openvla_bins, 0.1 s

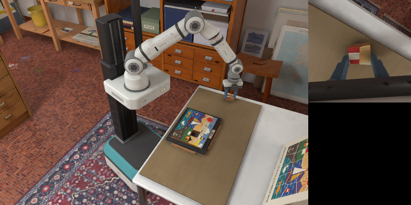R 482 -40 1606, 4 76 65, 100 -8 3, 45. Base. Camera 1078, -4 -76 -65

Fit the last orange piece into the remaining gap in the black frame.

127 121 121 128 128 128 79 128 128 128
